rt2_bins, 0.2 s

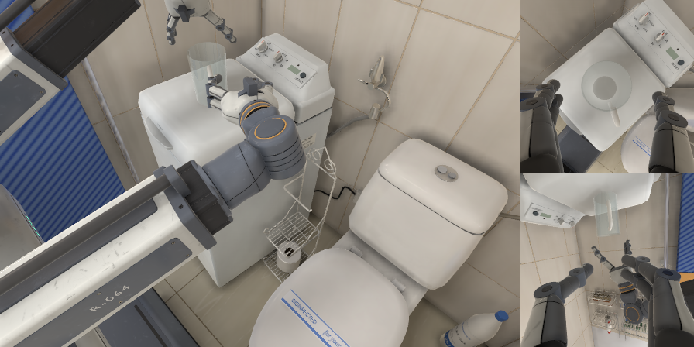R 573 -45 1061, 45 87 -23, -88 47 5, 39, tips 0 -29 146, 12 28 147, -12 27 147. L 670 182 1040, 38 25 -89, 61 -79 4, 126, tips 0 76 146, 12 -74 146, -12 -74 147. Camera 230 -453 1418, 47 46 -76, 71 -71 1

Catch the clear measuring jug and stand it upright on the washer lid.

0 128 128 128 128 128 128 175 128 128 128 128 128 128 128 128 128 125 126 136 128 128 128 0 128 128 128 128 128 128 128 128 128
